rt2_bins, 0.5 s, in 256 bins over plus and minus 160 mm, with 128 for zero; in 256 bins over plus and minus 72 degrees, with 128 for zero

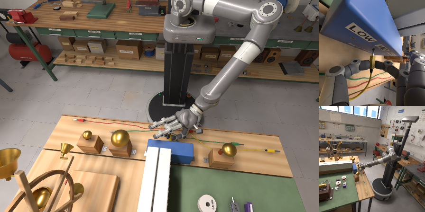R 663 -50 55, 51 -63 -59, 9 -64 76, 7, tips 0 -16 156, 30 107 170, 0 14 159, -30 109 169. Base. Camera 999 -61 760, -60 -6 -80, -8 100 -1

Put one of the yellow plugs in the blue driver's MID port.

0 138 128 129 122 128 128 255 128 128 128 128 122 131 128 128 128 128 125 130 128 128 128
